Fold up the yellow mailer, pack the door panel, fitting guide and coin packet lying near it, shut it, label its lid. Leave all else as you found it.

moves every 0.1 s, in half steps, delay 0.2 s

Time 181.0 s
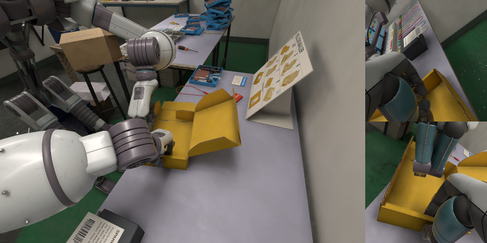C545 R477621327497600498540503592004t516546651i526567653m506573652e371552257 L466604351517599500524496597000t524455633i527427637m509446593e469583480

R495506502498522499500 L514486573491508514500
R496506501501520498500 L510494538
R496506499501514498500 L504500508
hold
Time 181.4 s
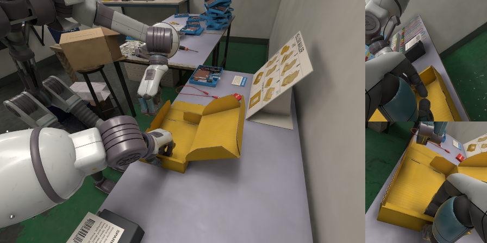C545 R475621328497600498554504584004t517546651i526567653m506573652e367550255 L469601367507599491529506595000t524454633i527429636m509446593e465582501

hold
hold
Rt517529488
L504504525499498502500
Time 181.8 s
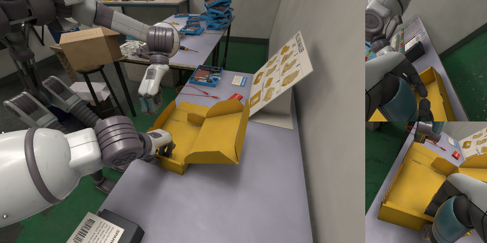C545 R475621327497600498557503582004t517546651i526567653m506572652e365550255 L469601367507599492530506595000t524454633i527429636m509446593e464582502

L509510565498498506500e478486575
R499508502 L514514598495498509500
R499512502 L516514612495498509500
R499514502 L516514610495498509500
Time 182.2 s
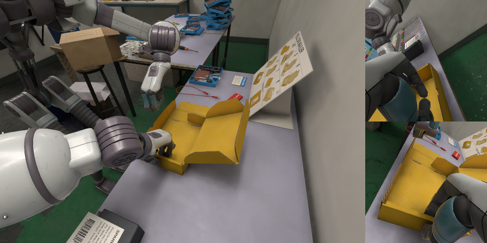C545 R475621327497600498557503582004t517546651i526568653m506572652e365550255 L470602375505599491528508596000t524454633i527429636m509446593e462580509

R498518499 L515514607495498509500
R498522499 L517520602495498509500
R498524499t508531487m500493498 L517524595495498509500
R498526499 L516540576497498508500
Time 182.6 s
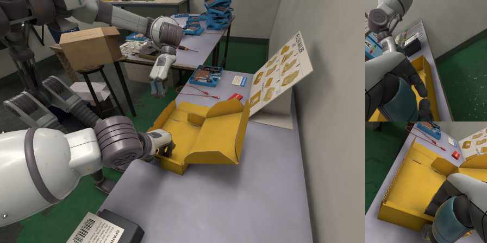C545 R475621327498600498557503582004t517546651i526567653m506572652e365550255 L472605398499599486526514595000t524454633i527429636m509446593e451575533

L514560550
R500526500 L514578526501500503500
L512586513e485516505
L510572508
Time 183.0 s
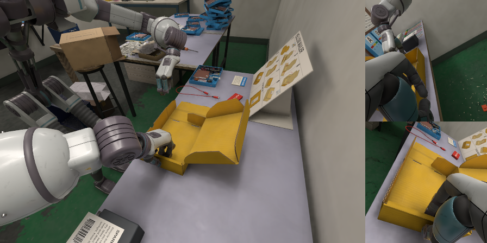C545 R475621327498600498558503582003t515546651i526567653m506572653e365550255 L474614412496598483525517595000t524454633i527429636m509446593e441570546

L506538502
hold
hold
hold
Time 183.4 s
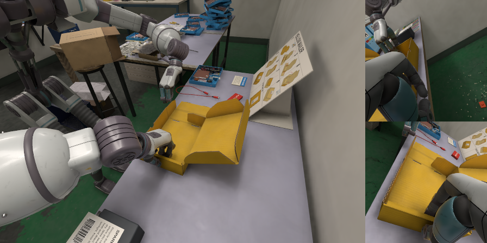C545 R475621327498600498558503581003t515546651i526567653m506572653e365550255 L475625413495598483525517595000t524454633i527429636m509446593e438573547

hold
hold
L505502498
hold
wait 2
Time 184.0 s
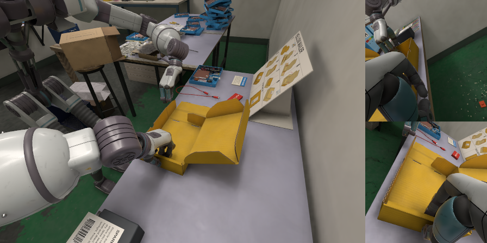C545 R475621327498600498558503581003t515546651i526567653m506572653e365550255 L475625413496599484525517595000t524454633i527429636m509446593e439573547

R501536498
R499552497
R498558499
R499556497
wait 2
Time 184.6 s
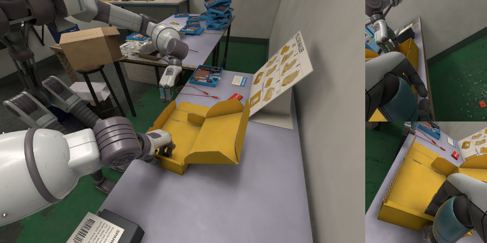C545 R475622328499600498558502581003t515545651i526566652m506571652e365551255 L475625414496599483525517595000t524454633i527429636m509446593e438573547

hold
L535506485
R497548497 L565512472500502500500
R499544497 L577514462
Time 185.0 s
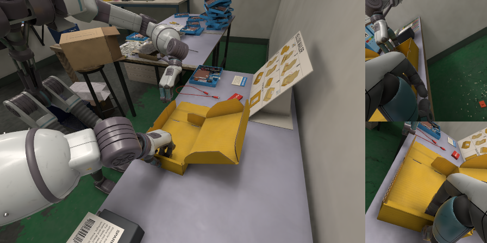C545 R475622328499600498558502581003t515544651i526565652m506571652e365551255 L475625414496599483525517595000t524454633i527429636m509446593e438573547

R497542497 L573514456
R497538497 L560510445
L542508434
R499536497 L520504426e532518439
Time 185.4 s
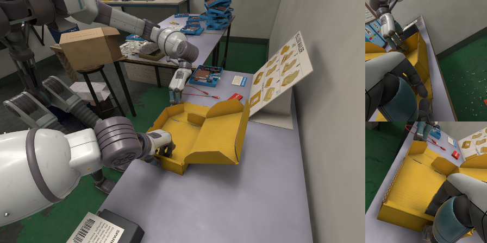C545 R475622328499600498558502581003t515544651i526566652m506571652e365551255 L488627407495598483526518595000t524454633i527429636m509446593e445579536

L501502424e528514446
L483502428
R497536497 L466504433
L449506446i500501500
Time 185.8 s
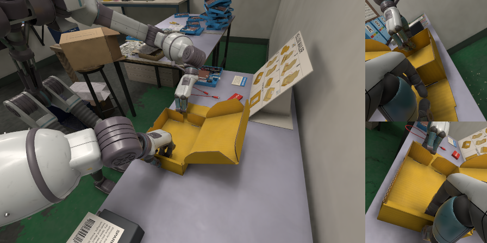C545 R475622328499600498558502581003t515544651i526566652m506571652e365551255 L493627394495598483526517595000t524454633i527429636m509446593e452584524

L443506458
L462504476
L487502489
hold
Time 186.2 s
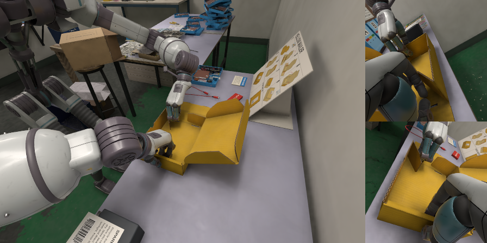C545 R475622328499600498558502581003t515544651i526566652m506571652e365551255 L482627381496599484526517595000t524454633i527430635m509446593e453588517

L503504497499500502500i500499500
L504498499t500502500i500498500
L514462503t500505500i500494500
L524422504t500508500i499492500
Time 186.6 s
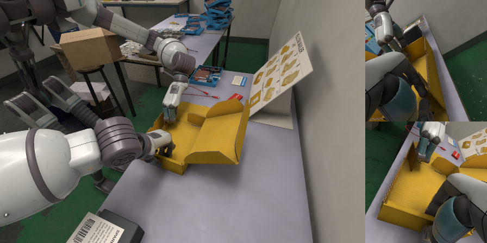C545 R475622328499600498558502581003t515544651i526566652m506571652e365551255 L482627381495598483525517595000t524454633i527429635m509446593e452588517

L531406507t500510501i499489500e528456504
L536416513t500509501i499491500
L551446529502502501500t500505500i499495500
L567476545504504499500
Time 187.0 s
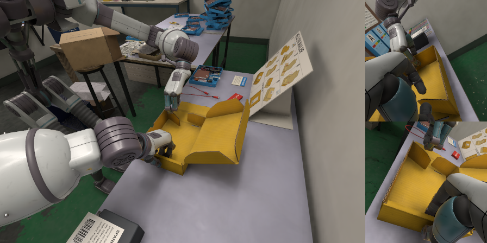C545 R475622328499600498558502581003t515544651i526566652m506571652e365551255 L486612383496598483525517595012t524464634i526419635m509446593e456583518

L577502557506506500500i500501500
L580516562506506500500
L571534563506504500500
L559550561504504499500
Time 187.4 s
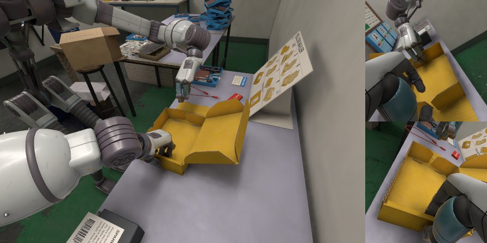C545 R475622328499600498558502581003t515544651i526566652m506571652e365551255 L498607393496599486529515595016t524467633i526416635m509446593e458577520

L543570558
L533580552e481508523
L520586535
L511580517
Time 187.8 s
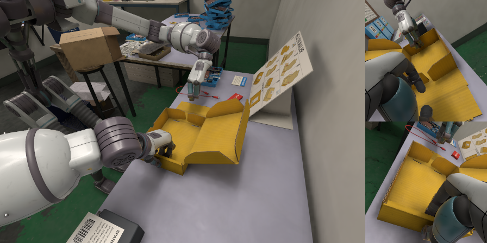C545 R475622328499600498558502581003t515544651i526566652m506571652e365551255 L509618407496599487531513594016t524467633i526417635m509446593e456577524

L504560501
L503532497
L501520496503500499500
L500518494
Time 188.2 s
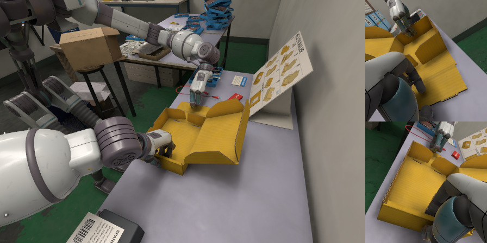C545 R475622328499600498558502581003t515544651i526566652m506571652e365551255 L510631410496599488531513594016t524467633i526417635m509446593e453581525

L500512489
L497512484
L496512482
L496510482i499499500
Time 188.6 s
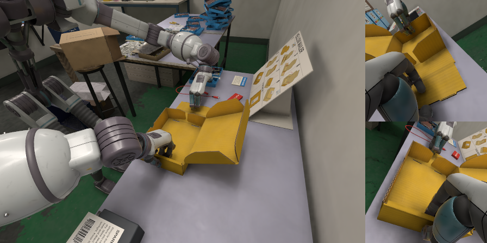C545 R475622328499600498558502581003t515544651i526566652m506571652e365551255 L510632410496599489531512594016t524467633i526417635m509446593e453581524

L496510486i499498500
L498512489i500499500
hold
Lt500498500
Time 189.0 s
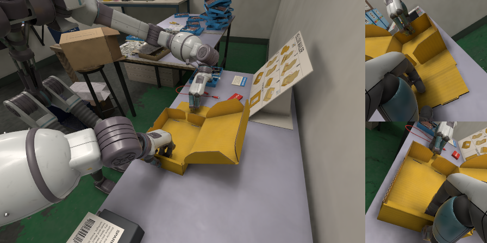C545 R475622328499600498558502581003t515544651i526566652m506571652e365551255 L509632408497599489531511595017t524468634i525416635m509446593e453582523

L500512489
L498506489
L498500487t500497500
L498492487t500496499
L498484487t501495498
L498472482t501493497
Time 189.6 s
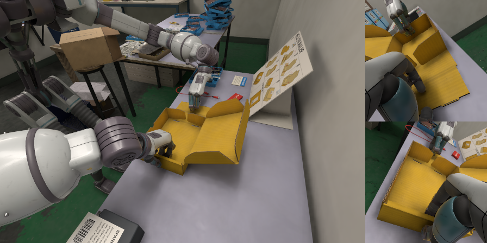C545 R475622328499600498558502581003t515544651i526566652m506571652e365551255 L509632407497599489531511595019t524470635i526416635m509446593e454582523

L493464476t501492497
L487458464t500491496e514486490
L483458452t501489495
L477468439t501488495
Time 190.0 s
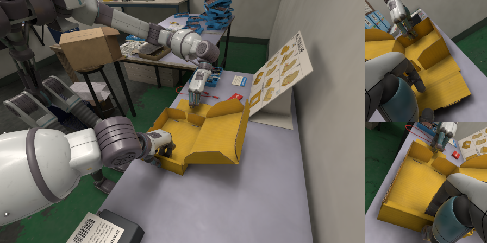C545 R475622328499600498558503581003t515544651i526566652m506571652e365551255 L509625406497599489531512595021t524472635i526416635m509446593e455579523

R499536497 L473484431t500488496
L474504429
L478516437
L487516459t500500502
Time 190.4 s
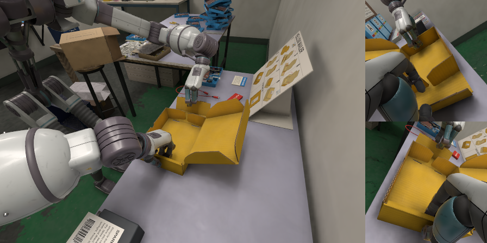C545 R475622328499600498558502581003t515545651i526566652m506571652e365551255 L504617395497599489531511594011t525462629i526416635m509446593e459579517

Lt499503503
Lt499505503
Lt499506503
Lt499507504
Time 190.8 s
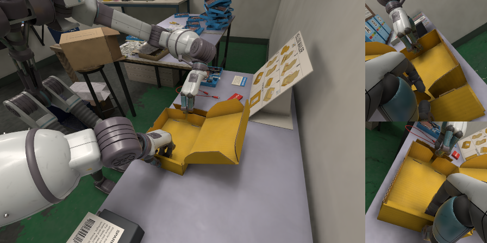C545 R475622328499600498558502581003t515544651i526566652m506571652e365551255 L501619388496599489531512594008t525459630i526416635m509446593e460581514

Lt499508504
Lt500508504
L510504508497500503500t500509504
L516496521492500506500t500509504
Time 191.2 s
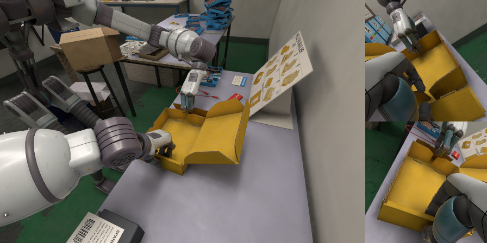C545 R475622328499600498558502581003t515544651i526566652m506571652e365551255 L501618388497599489531512594012t524463631i526416635m509446593e460581514

L521492531484502509500t500508504
L520492533474504512500t499507503
L520492528467506514500
L520492526465506515500t500502501e473522522
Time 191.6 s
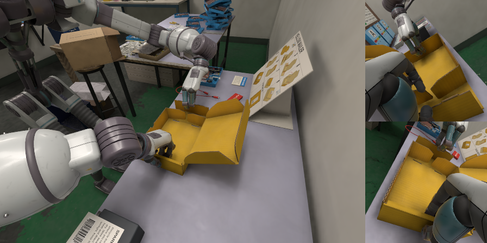C545 R475622328499600498558502582003t515544651i526566652m506571652e365551255 L503615392494598483531518593018t524469634i526416635m509446593e458581517

L520490526465504515500t500497499
L520488526465504515500t501495498
L518488526465506515500
L519490524465506515500t500497499
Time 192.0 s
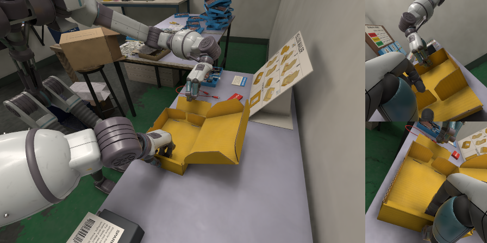C545 R475622328499600498558502581003t515544651i526566652m506571652e365551255 L505612397485591460532542585021t524472635i526416635m509446593e452585521

L517494519475504510500
L511500506487502506500
hold
hold
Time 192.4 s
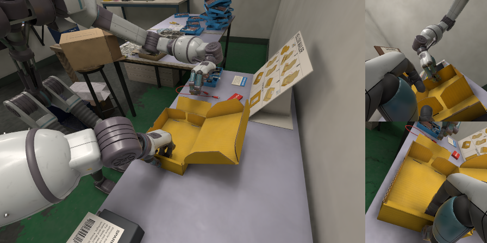C545 R475622328499600498558502581003t515544651i526566652m506571652e365551255 L508608402476577441530564571016t524467633i526416635m509446593e448592520

hold
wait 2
L503506497502500501500
hold
hold
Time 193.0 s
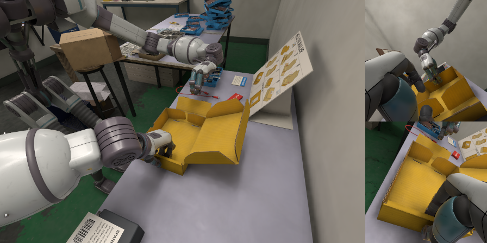C545 R475622328499600498558502581003t515544651i526566652m506571652e365551255 L508609402475576441530564570016t524467633i526416635m509446593e448592520

hold
Lt500501501i500498503m500500501
Lt501509511i499488513m499498516
Lt501526519i501471519m498481543
Lt501538516i503462513m497444555
Lt498531507i505471503m498431540
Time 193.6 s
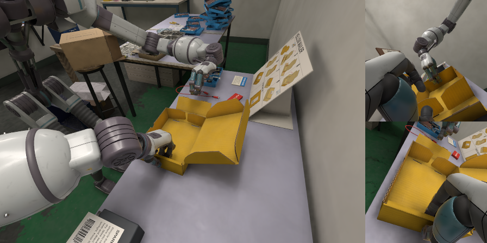C545 R475622328499600498558502581003t515544651i526566652m506571652e365551255 L508609402475577441530564571027t525473641i525406646m508445605e448592520

Lt497519500m499448515
Lt497508498i502496499m500475501
Lt498504499
hold
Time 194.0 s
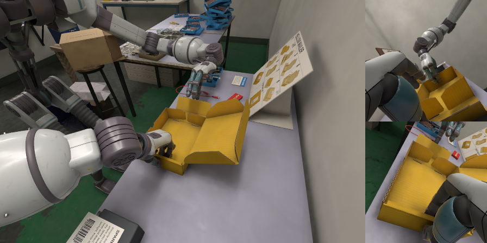C545 R475622328499600498558502581003t515544651i526566652m506571652e365551255 L508609402475577441530564571118t523511653i529371654m505375655e448592520

hold
hold
L491528471
L478548448e493522476
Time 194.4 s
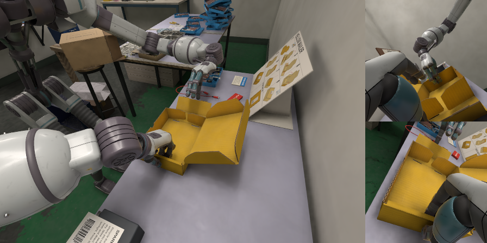C545 R475622328499600498558502581003t515544651i526566652m506571652e365551255 L508609402475577441530564571119t521514652i530370654m505370654e448592520

L471548437e495524473
L480528444e498516476
L486514457
L492502469
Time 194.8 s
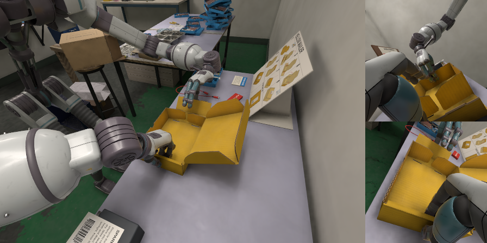C545 R475622328499600498558502581003t515544651i526566652m506571652e365551255 L503616391475577441530564571119t521514652i530370654m505370654e447596515

L495490479
L496482482
L497474484
L497470484t501494502
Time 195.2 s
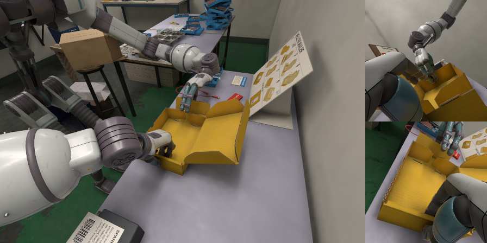C545 R475622328499600498558502581003t515544651i526566652m506571652e365551255 L501614387475577441530564571119t521518650i530370654m505370654e448597513

L497464480t501493502
L494460475t501491503
L490460462t501491503e514490490
L483462452t500491503e517492483
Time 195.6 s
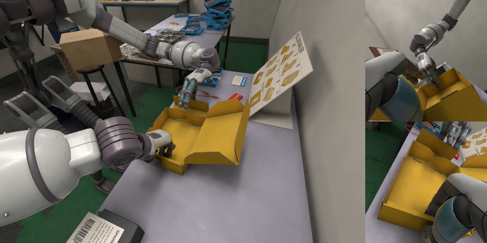C545 R475622328499600498558502581003t515544651i526566652m506571652e365551255 L500606384475577441530564571119t522518650i530370654m505370654e450595512

L478470441t500492502e513500475
L478480441t500493502e510506472
L487492459
hold
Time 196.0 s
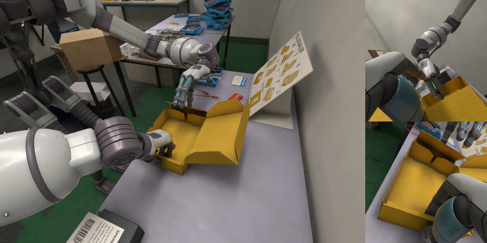C545 R475622328499600498558502581003t515544651i526566652m506571652e365551255 L496599375475577442530564571119t522512652i530370654m505370654e452594510

L503502497t499498500
Lt499499500
Lt499501500
hold
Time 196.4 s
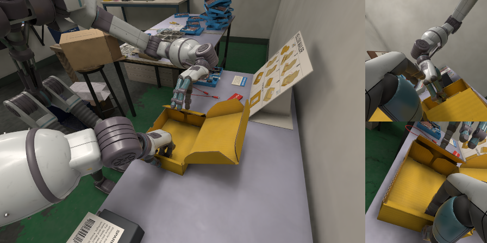C545 R475622328499600498558502581003t515544651i526566652m506571652e365551255 L495598372475577441530564571119t522510653i530370654m505370654e453594507

Lt500501499
Lt500501499
hold
Lt500501499
